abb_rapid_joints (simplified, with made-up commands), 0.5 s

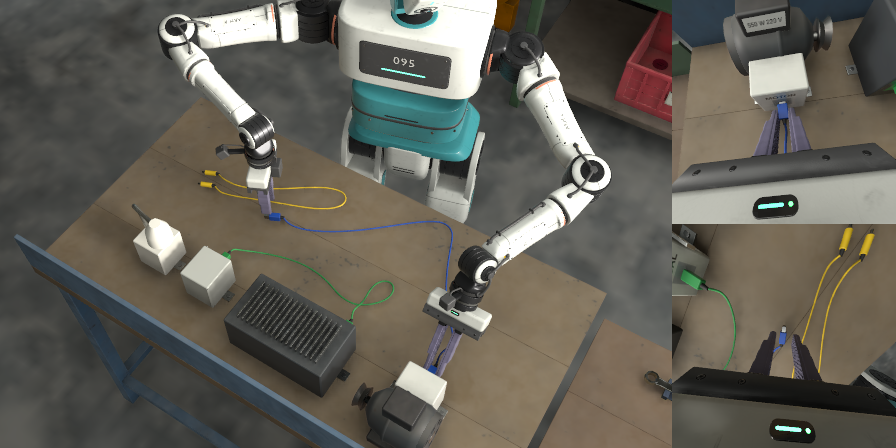R joints 94 64 -107 124 -96 78 -40, 365 -269 64, 0 0 -100, -99 -17 0, 30. L joints 71 41 -82 81 59 -51 31, 667 217 48, 55 -15 -82, -27 -96 0, 17. Torso joints 378. Base. Camera 1412 267 1607, -55 -19 -82, -30 95 -2
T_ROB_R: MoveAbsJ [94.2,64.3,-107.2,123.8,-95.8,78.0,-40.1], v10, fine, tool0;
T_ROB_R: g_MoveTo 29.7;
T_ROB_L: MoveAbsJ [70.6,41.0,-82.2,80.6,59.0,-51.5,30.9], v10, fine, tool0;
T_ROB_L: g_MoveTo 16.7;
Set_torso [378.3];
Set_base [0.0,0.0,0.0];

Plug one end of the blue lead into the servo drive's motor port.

T_ROB_R: MoveAbsJ [94.0,64.3,-107.2,123.4,-95.8,77.9,-40.4], v10, fine, tool0;
T_ROB_L: MoveAbsJ [70.9,38.9,-81.3,77.2,58.9,-49.4,29.3], v40, fine, tool0;
T_ROB_L: g_MoveTo 0.0;
Set_base [-0.2,0.1,0.0];
